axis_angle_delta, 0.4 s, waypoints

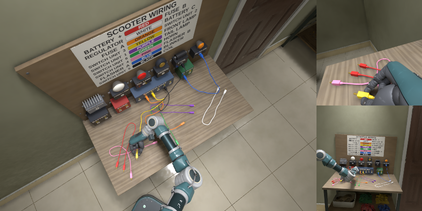R 306 -410 36, -33 63 -70, 88 47 1, 1, tips 15 33 124, 16 55 126, 6 44 63, -10 42 57, -22 42 51. Base. Camera 144 -379 1127, 17 -29 -94, -87 -49 0

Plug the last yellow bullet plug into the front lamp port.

position: 0.1 -0.2 3.1; rotation: 0.00 0.11 -0.99 11.1; gripper: 0.0; thumb: 0.3 1.2 -0.4; index: 0.2 -1.3 -0.5; middle: 0.0 0.0 0.0; ring: -0.1 0.1 -0.1; little: 0.0 0.0 0.0
